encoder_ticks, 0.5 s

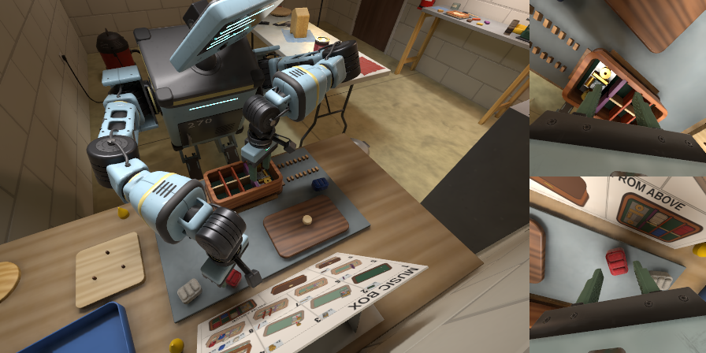R joints 130 13 -102 49 -77 90 1, 665 -147 74, -1 0 -100, 56 -83 -1, 54. L joints 149 20 -104 105 115 -80 107, 442 43 132, 0 0 -100, 45 -89 0, 54. Torso joints 361. Base. Camera 880 -180 681, -57 31 -76, 45 89 3
3524,2198,893,2609,1176,3070,2062,54,3740,2274,865,3242,3356,1135,3262,54,361,0,0,2048

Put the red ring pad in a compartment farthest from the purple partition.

3520,2196,892,2606,1175,3066,2062,54,3785,2451,774,3270,3348,1122,3448,54,361,0,0,2048
